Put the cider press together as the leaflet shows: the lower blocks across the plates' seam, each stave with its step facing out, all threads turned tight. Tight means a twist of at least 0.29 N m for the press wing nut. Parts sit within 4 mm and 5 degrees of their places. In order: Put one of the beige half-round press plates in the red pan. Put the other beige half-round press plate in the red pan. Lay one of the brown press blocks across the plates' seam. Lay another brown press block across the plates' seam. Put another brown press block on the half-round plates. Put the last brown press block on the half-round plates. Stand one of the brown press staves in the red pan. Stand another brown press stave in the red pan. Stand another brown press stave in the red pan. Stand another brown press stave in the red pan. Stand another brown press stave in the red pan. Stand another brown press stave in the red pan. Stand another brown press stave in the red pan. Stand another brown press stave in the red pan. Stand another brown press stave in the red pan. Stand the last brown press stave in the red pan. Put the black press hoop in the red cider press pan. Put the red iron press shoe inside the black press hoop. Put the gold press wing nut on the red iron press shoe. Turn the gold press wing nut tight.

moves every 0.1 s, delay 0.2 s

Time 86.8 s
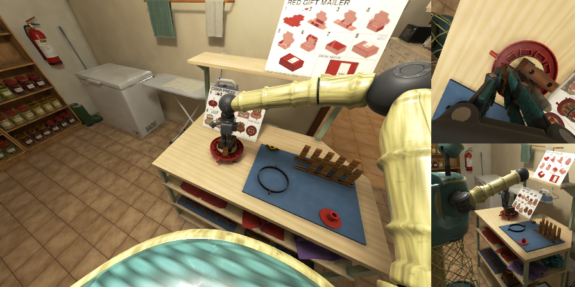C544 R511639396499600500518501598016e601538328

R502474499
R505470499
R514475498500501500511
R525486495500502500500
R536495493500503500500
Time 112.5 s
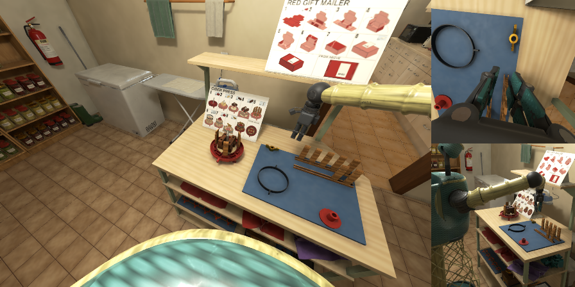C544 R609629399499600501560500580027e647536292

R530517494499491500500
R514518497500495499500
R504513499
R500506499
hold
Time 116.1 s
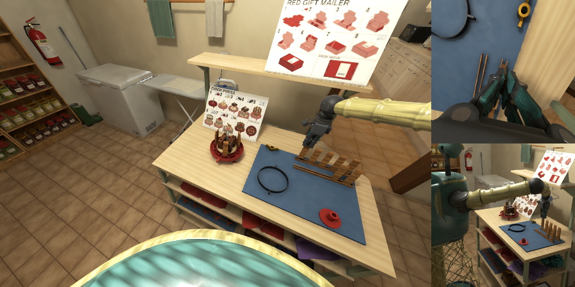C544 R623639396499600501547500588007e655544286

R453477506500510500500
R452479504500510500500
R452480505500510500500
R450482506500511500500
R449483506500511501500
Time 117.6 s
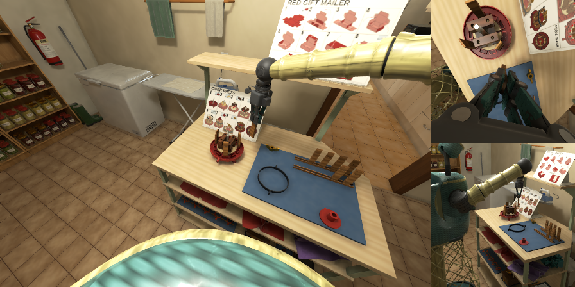C544 R547607405499600501587501549007e614517311

R449487506500511500500
R450493506500511500500e460492512
R451501505501511501500e460496513
R455514505501510501500
R462527504500508500500
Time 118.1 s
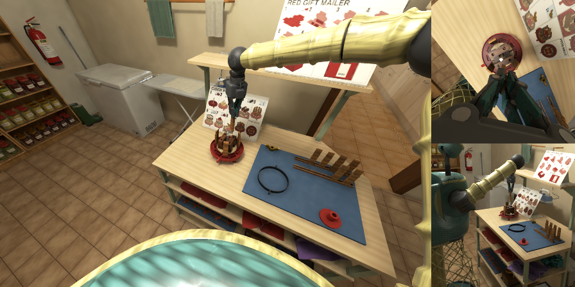C544 R519599408499600501596501529007e593512319

R473539503500506500500
R482546502501504501500
R491549500501502501500
R497546500
R500535500
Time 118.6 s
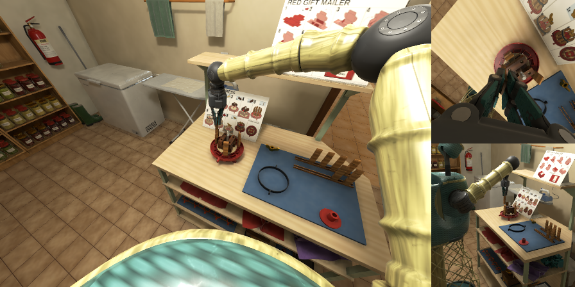C544 R498615411499600501599501514007e578518328

R500523499
R500511499e497502502
hold
hold
hold
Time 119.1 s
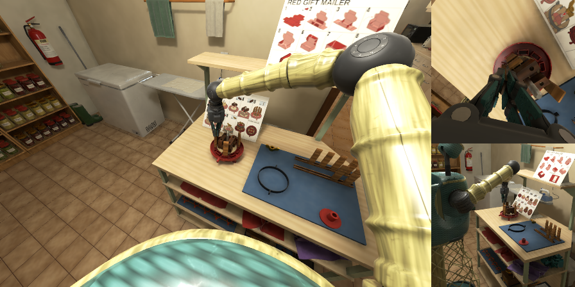C544 R497632411498600501599502513007e576526332

hold
hold
hold
hold
R501500500
hold
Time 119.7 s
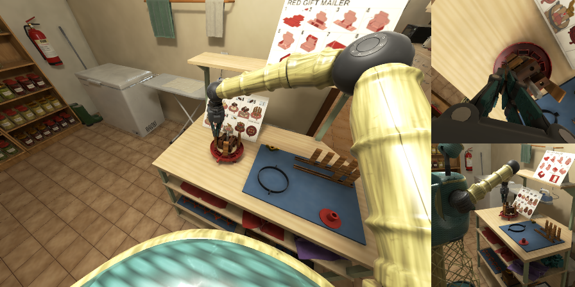C544 R497632411498600502599502513007e576526332

hold
hold
R499501500
R499503499
R500505499
R500505499
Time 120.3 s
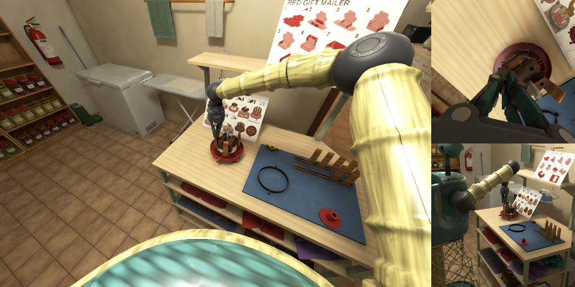C544 R497632411498600502599502513007e576526332

R499505500
R499506500
R500506500
R500505500
R500505499
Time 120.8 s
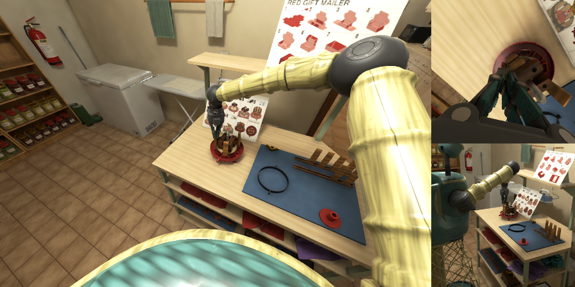C544 R497635411498600501599502513007e575528333

R500505499
R500505500
R500505500
hold
hold
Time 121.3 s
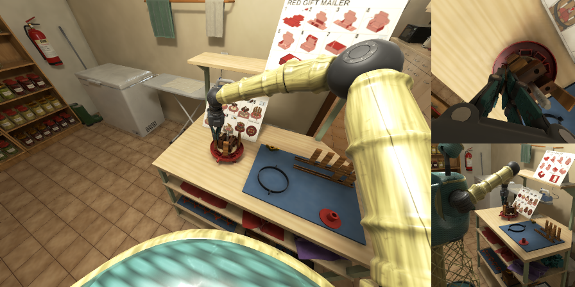C544 R497639411498600502599502513007e575529333

R500500500500500500510
R500500500500500500508
hold
hold
hold
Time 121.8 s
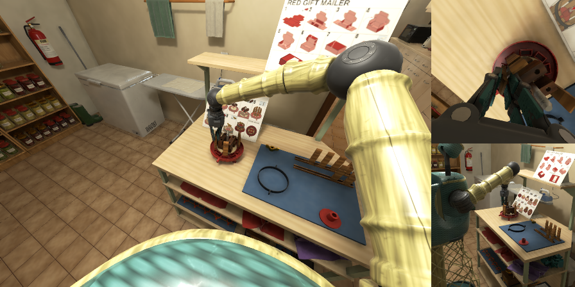C544 R497639411498600502599502513017e575530333

R500492500
R500481500
R504471499500499500500
R510466498500498500510
R521470497500496500500
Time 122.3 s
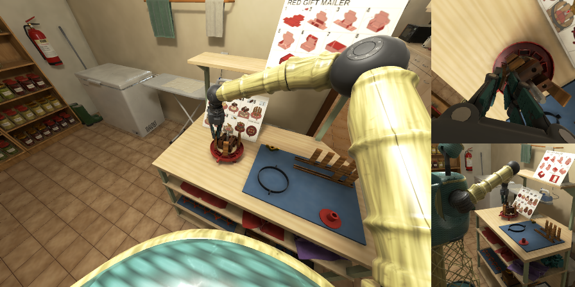C544 R498634410498600502599501513016e576528332

R535479495500493500500
R546490493499491500500
R551498492499490500500e539497485
R552502492499490500500
R552503492500490499500
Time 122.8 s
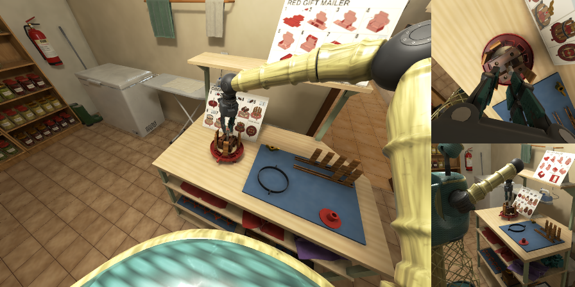C544 R515622408498600501597501525026e590521326

R553503492500489499500
R554502492499489500500
R554502492499490500500
R554503492500490500500
R552503492500490499500
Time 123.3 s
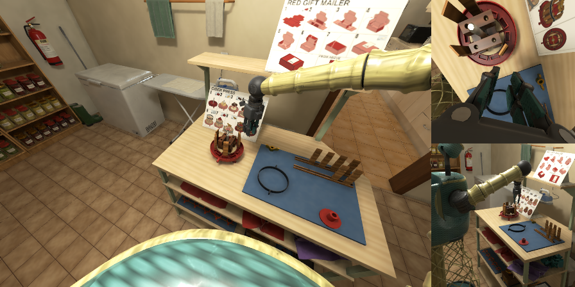C544 R545624403498600501590501544026e612522316

R551503492499489499500
R552503492499489500500
R554503492500490500500
R553502492500490499500
R551502492500490499500
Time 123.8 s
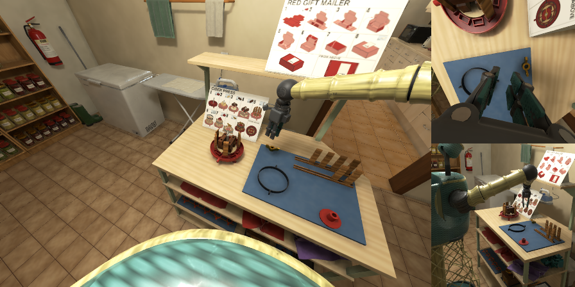C544 R572625399498600500580501560026e632527303

R551503493500490500500
R553503493500489500500
R553503492500489499500
R552503492500490499500
R552504492500490499500
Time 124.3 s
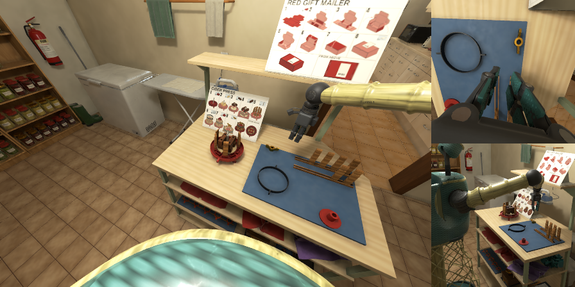C544 R604627395498600501565500576026e647532290

R552507492500490500500
R548511493499490500500
R543515494500491499500
R529518496500494499500
R513518498
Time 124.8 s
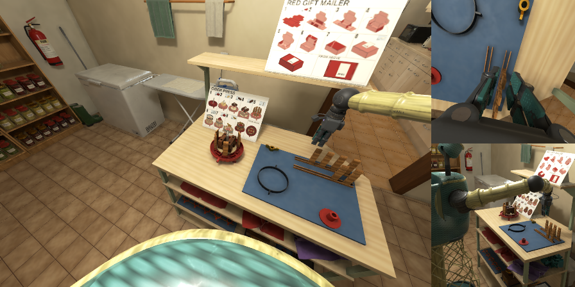C544 R632631391499600500549500587026e658539279

R502513499
R500505499
R500500499
R499499500
hold
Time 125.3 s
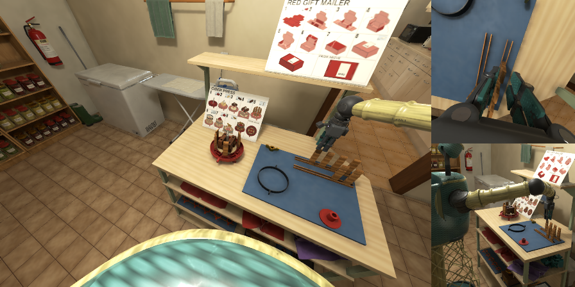C544 R639638390499600500546500589026e660544277

hold
hold
R498499500
R498500500500499500500
hold
R499500500500500500500
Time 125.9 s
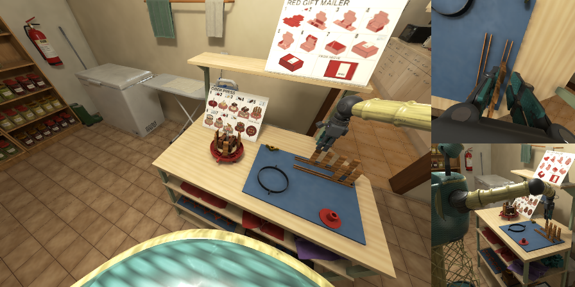C544 R638638390499600500546500589026e660543278

R499499500
R499501500
R499509500
R499517499
R500520499
R500517500
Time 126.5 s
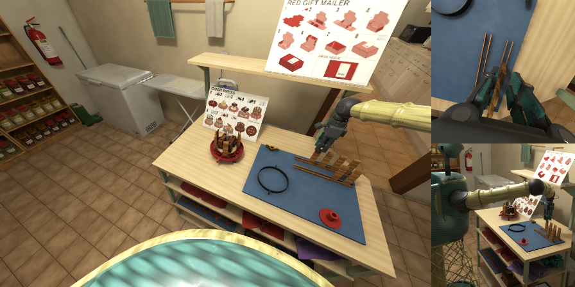C544 R638641390499600500545500589026e660544278

R499509500
R499502500
hold
R499499500500501500474
hold
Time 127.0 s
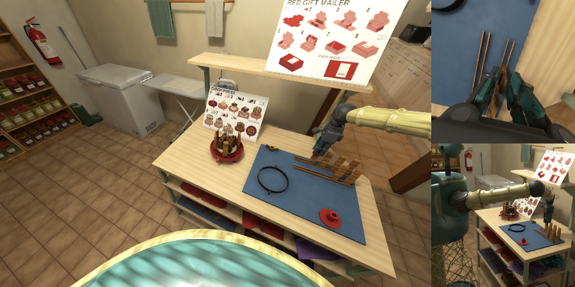C544 R638647390499600500545500589026e660547279

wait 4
R500500500
hold
R500500499
hold
hold
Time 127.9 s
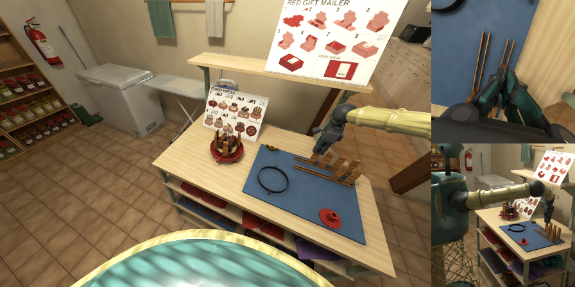C544 R638647390499600500546500589007e660547279

R500498500
R500489500
R497479500500499500500
R487475501500497500500
R475476502500494500500
R461480503500491500500
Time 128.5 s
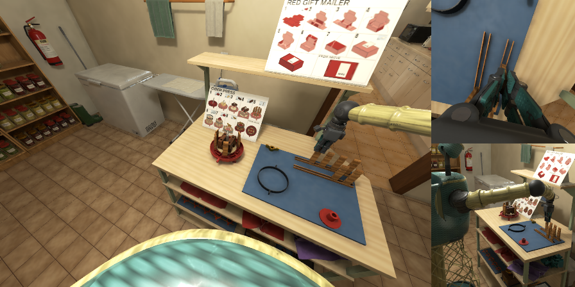C544 R638642390499600500546500589007e660545278

R452483503500489500500
R447487503500489500500
R447490503500489500500
R448491503500488500500
R447492504500487501500
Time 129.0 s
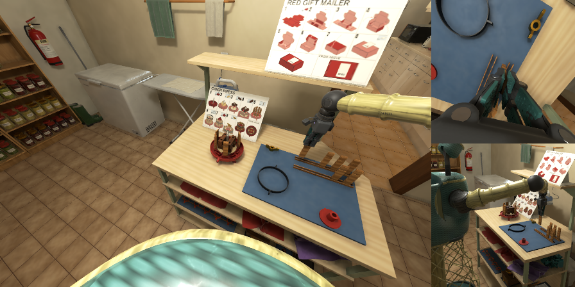C544 R616632391500600501530499595007e655539283

R446493504499488501500
R447493504499488500500
R447492504500488500500
R447493503500488501500
R446493503500488501500
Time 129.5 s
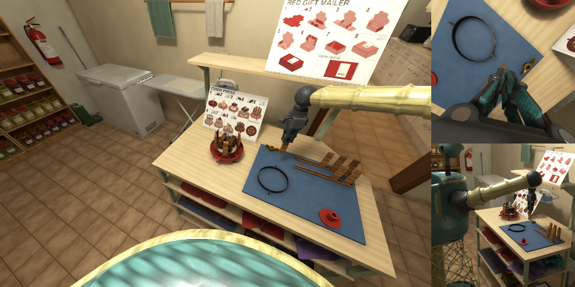C544 R587628393500600500507500600007e645534294

R447493503500488500500
R447493504501488500500
R447493503500488500500
R447494503500488501500
R447497504500488501500
